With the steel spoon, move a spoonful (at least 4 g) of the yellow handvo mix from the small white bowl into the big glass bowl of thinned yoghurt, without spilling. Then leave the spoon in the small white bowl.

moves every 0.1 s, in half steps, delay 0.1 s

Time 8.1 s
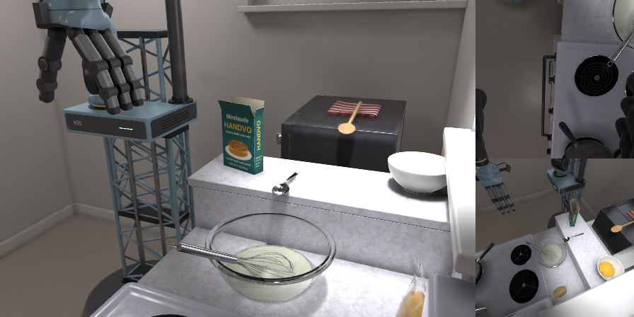C521 R433537423500600500591500459152t500408676i530590678m500590678r470590678e396443530

hold
Ri500503499r500503499
Ri500513494r500513494
Ri500520490r500520490
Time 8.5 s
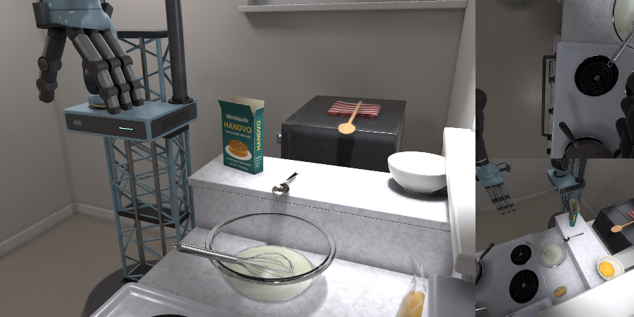C521 R433537423500600500591500459152t500408676i530592678m500590678r470592678e396443530

Ri500528482r500528482
Ri500522485r500522485
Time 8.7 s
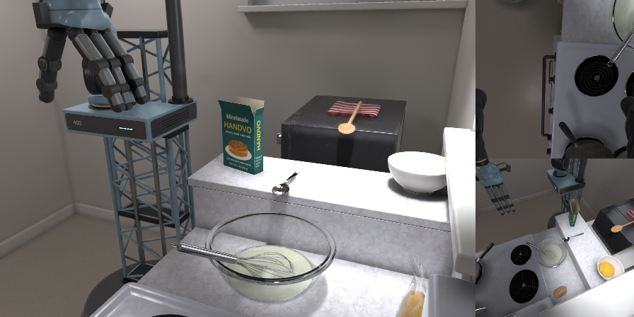C521 R433537423500600500591500459152t500408676i530605671m500590678r470605671e396443530

Ri500515489r500515489
Ri500507494r500507494
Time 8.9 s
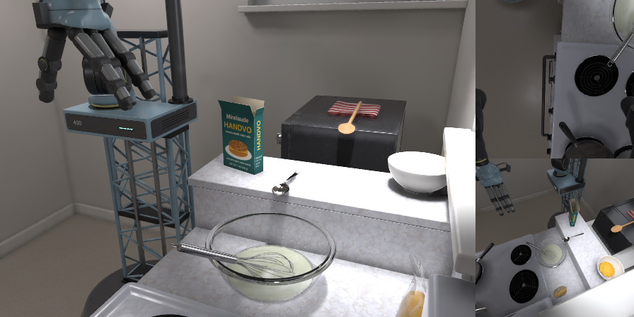C521 R433537423500600500591500459152t500407676i530620661m500590678r470620661e396443530

hold
Ri500501499r500501499
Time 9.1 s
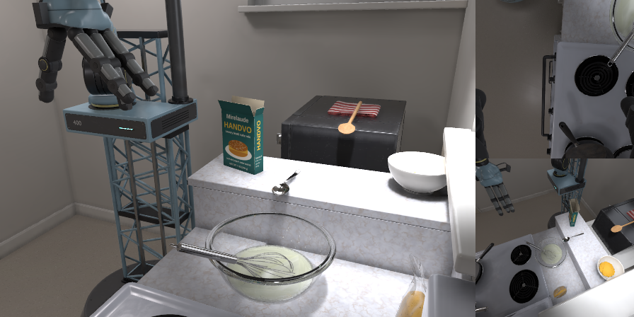C521 R433537423500600500591500459152t500407676i530623659m500590678r470623659e396443530

R509500506t500504500m500497500
R523502514502500499500t500507500m500493500
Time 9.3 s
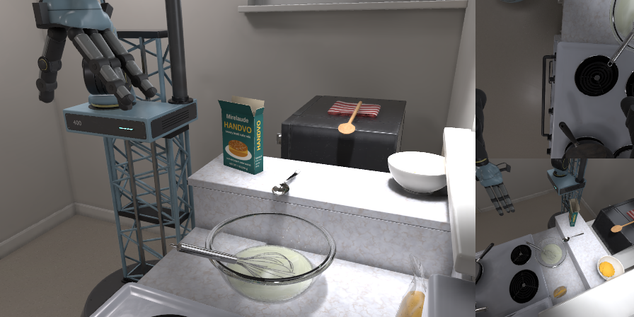C521 R434537423500600500591500459152t500407676i530621660m500590678r470621660e396443530

R546506527503500498500t500510500m500490500
R567510538504500500500t500511500m500490500
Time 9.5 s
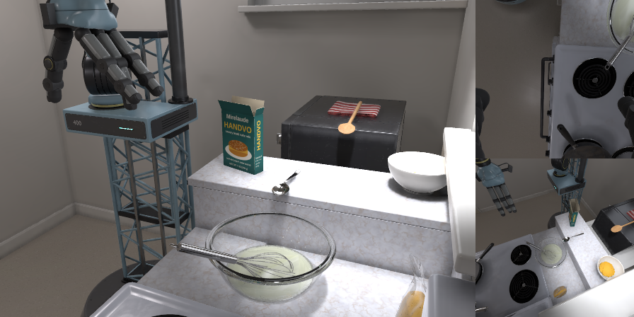C521 R437538425501600501591500459149t500412676i530622659m500585679r470622659e397443530

R588510548506500498500t500510499m500490499
R600512555505500497500t500508499m500489499
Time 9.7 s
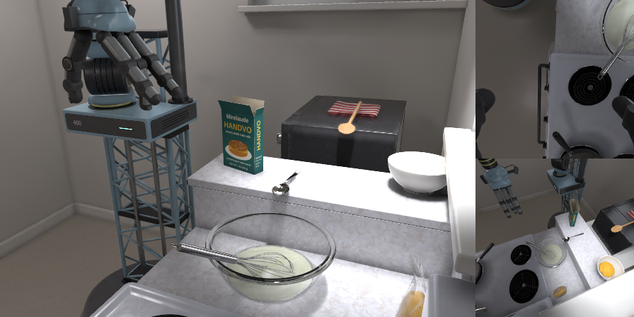C521 R445539429501600503591500459136t500419676i530623659m500578679r470623659e399443531

R604514559507500496500t500506499m500489499
R604514559508500497500t500506500m500490500
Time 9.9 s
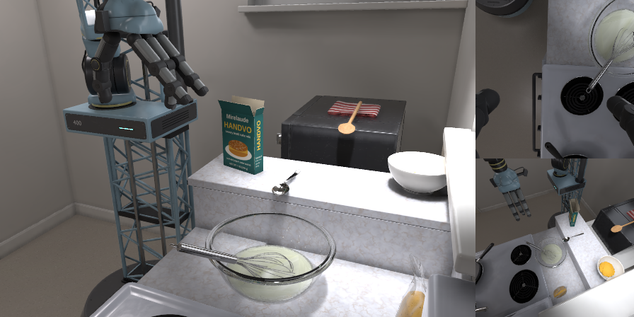C521 R457541435502600505591500459124t500424676i530623659m500571678r470623659e402443531

R604514559508500497500t500507500m500495500
R604514559507500496500t500508500m500496500
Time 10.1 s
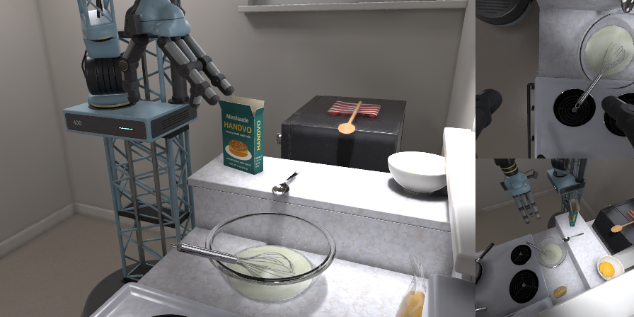C521 R469542441503600508591500459115t500427676i530623659m500565678r470623659e406444531

R603514560507500496500t500502500
R604512559507500496500t500505501i500500499m500484500r500500499
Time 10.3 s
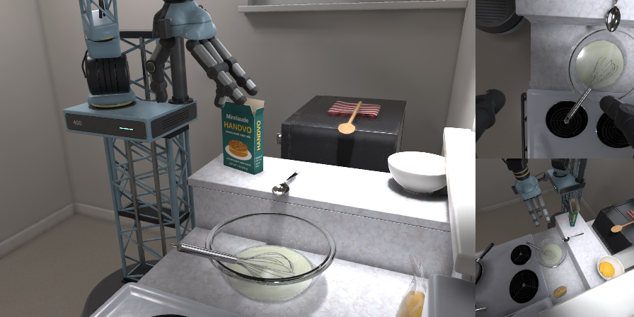C521 R480544448504599510591500459110t500431676i530623659m500564678r470623659e409444531

R606514558507500496500t500498500i500502498m500499500r500502498
R603514557507500496500t500502500
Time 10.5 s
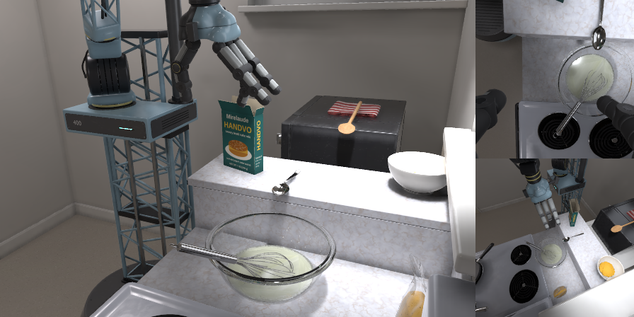C521 R492545454505599512591500459102t500432676i530621660m500557678r470621660e414446530

R602514558507498496500t500503500m500502501
R603514560507498496500i500505496m500503500r500505496
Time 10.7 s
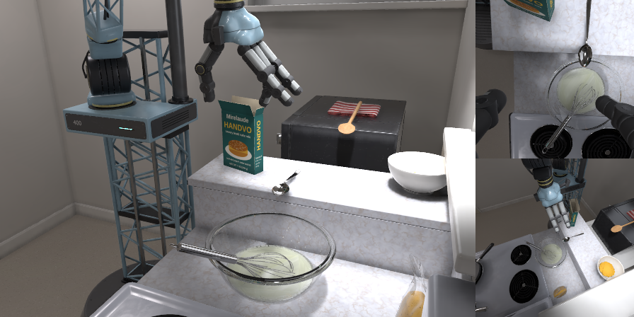C521 R504547460506599515591500459106t500432676i530621660m500560678r470621660e418447528

R604514559507500496500t500503500m500502500
R604514559507500496500i500503497r500503497
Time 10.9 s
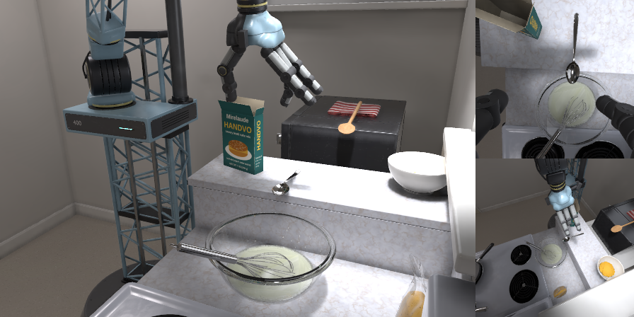C521 R518549468508598518591500459104t500434676i530624658m500561678r470624658e426451526

R604514559507500496500i500501499r500501499
R604514559507500496500
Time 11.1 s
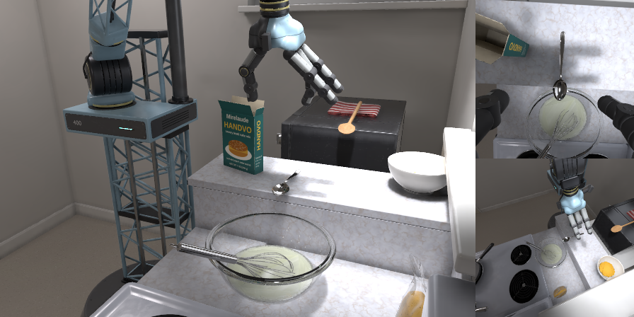C521 R527550473508598520591500459104t500434676i530625657m500562678r470625657e429453526

R593524552507500496500
R573540543507500496500
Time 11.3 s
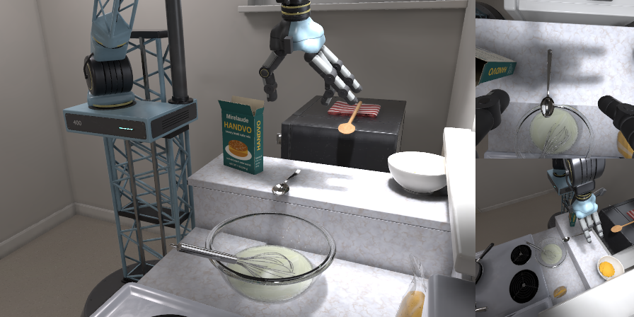C521 R541553480510597523591501459104t500435676i530625657m500562678r470625657e439458524

R545546526505500497500
R515540509503500498500
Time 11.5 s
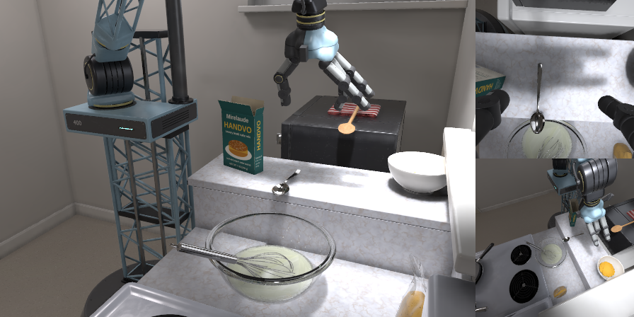C521 R546557483510596525591501459104t500435676i530625657m500562678r470625657e441460523

R501524502
R497510499501500497500
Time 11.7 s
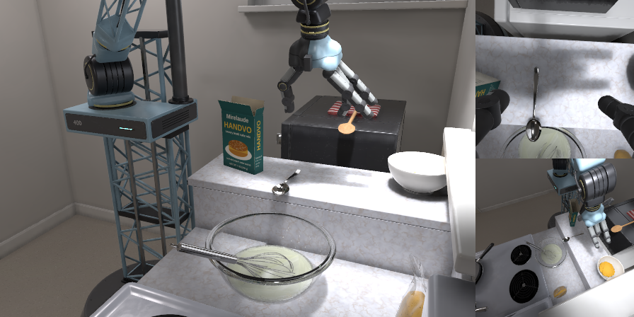C521 R547561484510596526591501459104t500435676i530625657m500562678r470625657e443462521

hold
hold
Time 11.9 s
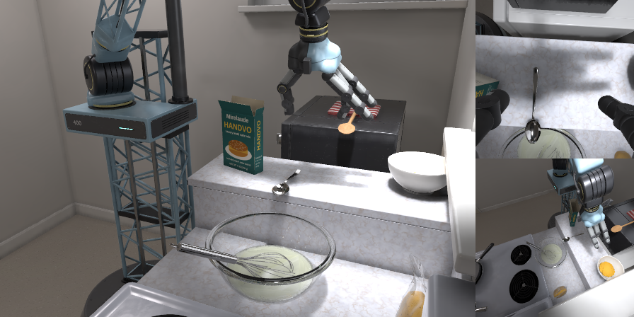C521 R547561484511596526591500459104t500435676i530625657m500562678r470625657e443463521

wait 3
R497498499
hold
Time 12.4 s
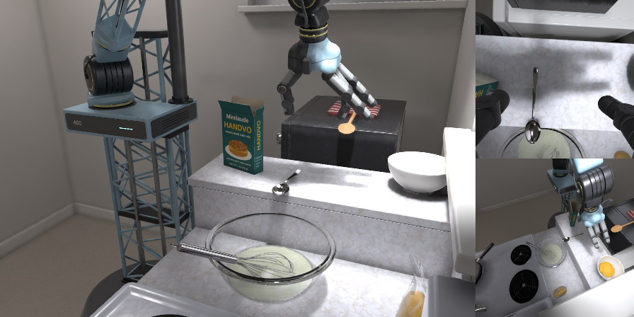C521 R547561483511596526591500459104t500435676i530625657m500562678r470625657e443463521

hold
hold
R494506494496502498500
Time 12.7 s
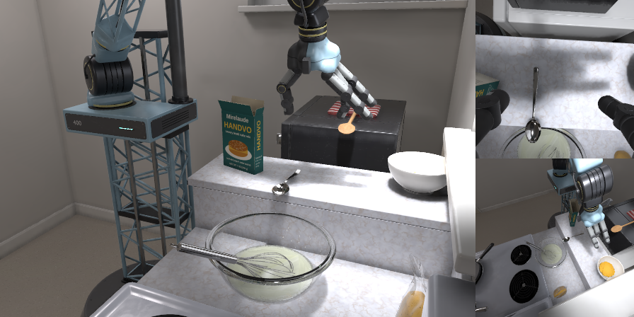C521 R547561483511596526591500459104t500435676i530625657m500562678r470625657e443462521

R486512485492502495500
R474522471487504491500
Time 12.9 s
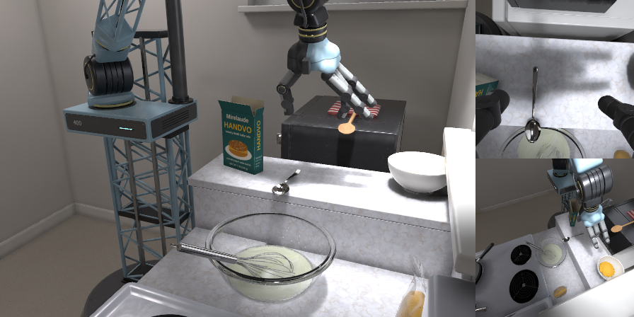C521 R547562483512596525591499459104t500435676i530625657m500562678r470625657e442462521

R463536457481506486500
R452546448476506482500e457466518
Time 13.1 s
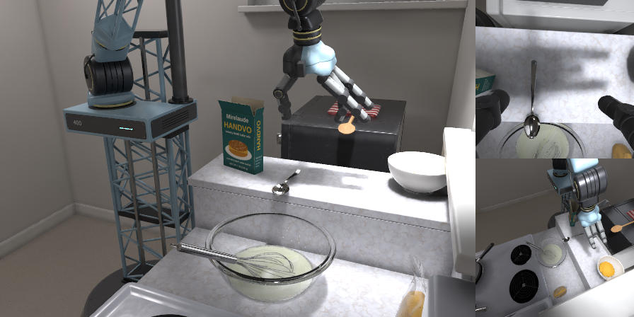C521 R544564480515597520591495458104t500435676i530625657m500562678r470625657e439460522

R446550442471506481500e455466519
R446554442468506480500e457472514
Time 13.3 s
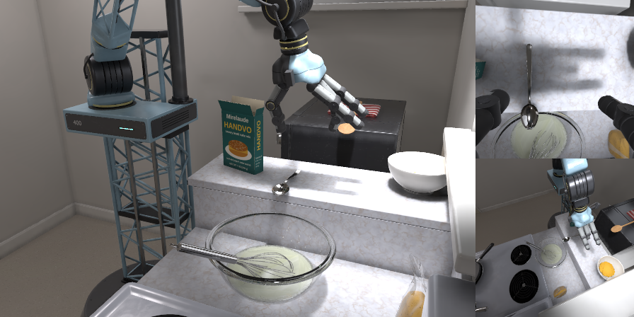C521 R539569474522597512589485457104t500435676i530625657m500562678r470625657e435457523

R446556442470504479500e460478509
R453560452471502481500e469486503
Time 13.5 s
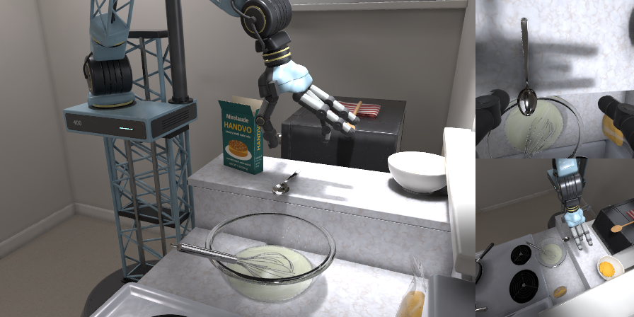C521 R534575467529596500587474457104t500435676i530625657m500562678r470625657e430454525

R461562466473502484500
R481562481484502489500
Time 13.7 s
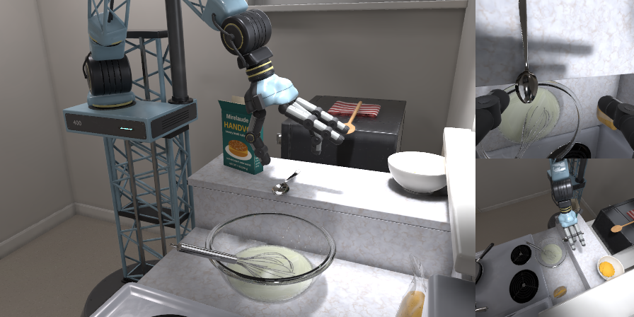C521 R528584461537592487583461461104t500435676i530625657m500562678r470625657e426452525

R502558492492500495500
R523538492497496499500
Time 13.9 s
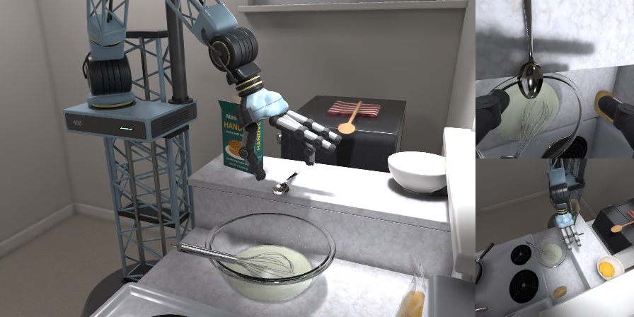C521 R526588459540590483582457462104t500435676i530625657m500562678r470625657e426453523

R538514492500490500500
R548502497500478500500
